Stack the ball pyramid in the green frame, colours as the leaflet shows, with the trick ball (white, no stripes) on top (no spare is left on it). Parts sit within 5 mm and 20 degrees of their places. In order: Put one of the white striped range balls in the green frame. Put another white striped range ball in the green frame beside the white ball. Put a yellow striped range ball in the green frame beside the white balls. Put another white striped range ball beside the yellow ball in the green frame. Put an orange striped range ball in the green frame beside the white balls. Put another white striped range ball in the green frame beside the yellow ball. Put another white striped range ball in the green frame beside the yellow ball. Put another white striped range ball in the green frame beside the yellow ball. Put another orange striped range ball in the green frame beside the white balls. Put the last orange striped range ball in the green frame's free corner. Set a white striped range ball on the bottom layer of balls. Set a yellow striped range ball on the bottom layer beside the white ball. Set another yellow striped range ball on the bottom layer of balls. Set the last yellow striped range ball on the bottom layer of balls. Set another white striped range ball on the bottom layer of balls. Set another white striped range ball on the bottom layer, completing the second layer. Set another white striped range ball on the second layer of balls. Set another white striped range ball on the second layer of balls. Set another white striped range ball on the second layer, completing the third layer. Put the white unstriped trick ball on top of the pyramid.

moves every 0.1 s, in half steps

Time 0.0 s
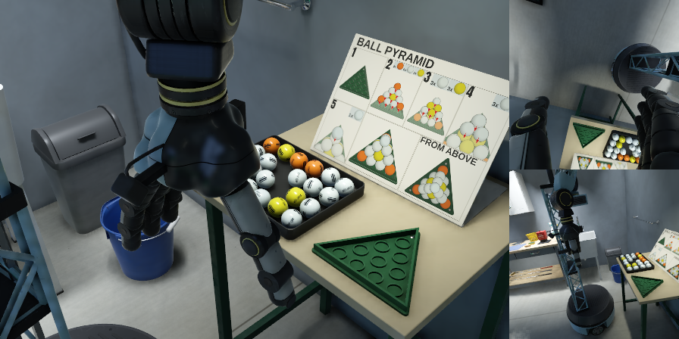C535 R488602358500600500420500560152t500408676i530590678m500590678r470590678e490432413

hold
Ri500503499r500503499
Ri500513494r500513494
Ri500520490r500520490
Ri500527483r500527483
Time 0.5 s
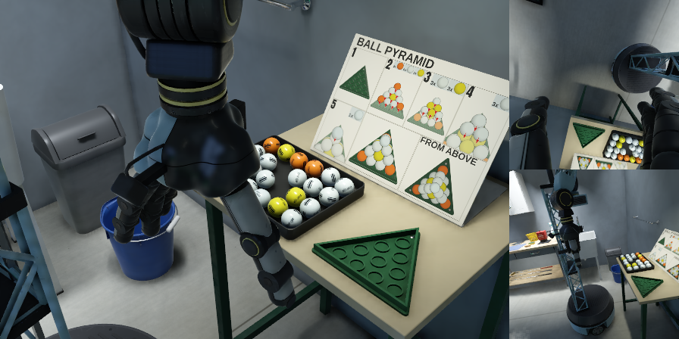C535 R488602358500600500420500560152t500408676i530606671m500590678r470606671e490432413

Ri500521485r500521485
Ri500514489r500514489
Ri500507494r500507494
hold
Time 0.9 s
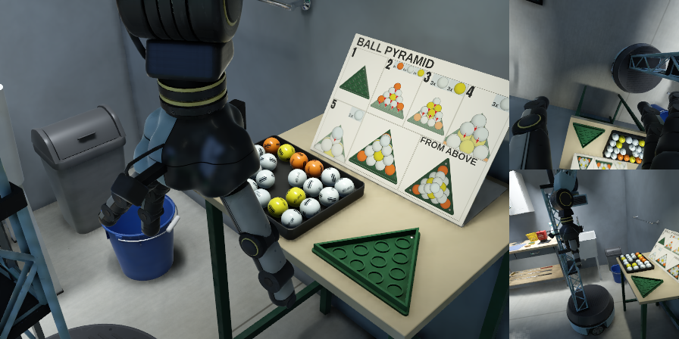C535 R488602358500600500420500560152t500407676i530623658m500590678r470623658e490432413

hold
Rt500504500m500497500
R499500503500498500500t500507500m500493500
R501502509500490500500t500510500m500490500
R503502517500482500500t500510499m500490499
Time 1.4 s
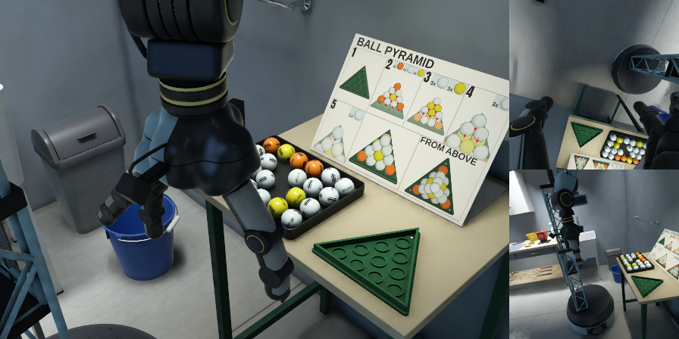C535 R488602359500600500418500557145t500415676i530625657m500583679r470625657e490431413

R506504527500470500500t500509499m500490499
R509508539500456500500t500508500m500490500
R510512552501440502500t500507500m500490500
R512514565501426502500t500506500m500489500
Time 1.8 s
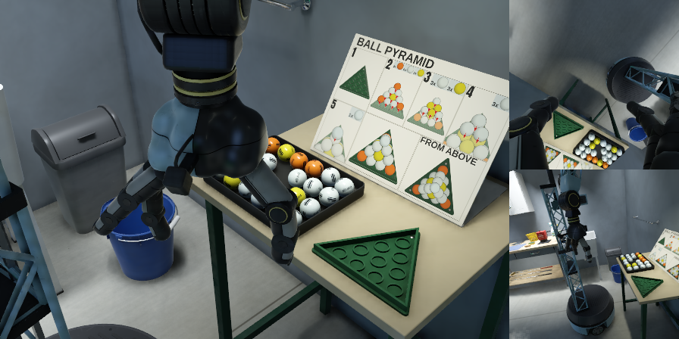C535 R489604367500600500404500528121t500425676i530625657m500570678r470625657e488429413

R515516574501416502500t500507500m500489500
R517516581501410502500t500507500m500489500
R516516583501408502500t500508499m500489500
R516516583501406502500t500509500m500489500
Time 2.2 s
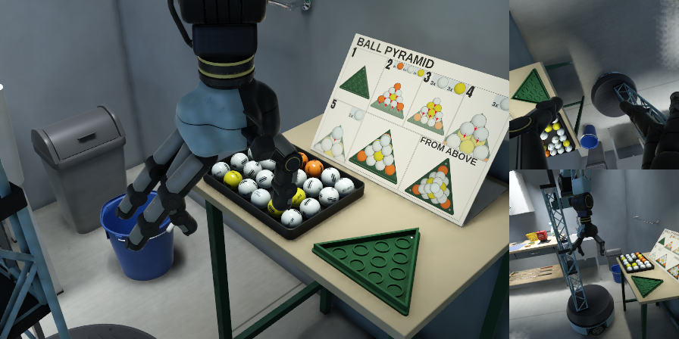C535 R493608386498600499411498455097t500434676i530625657m500554678r470625657e486427412

R516518583500406500500t500509500m500489500
R516518583498406501500t500509500m500489500
R516518583498406501500t500509500m500488500
R517518585500406500500t500509500m500488500
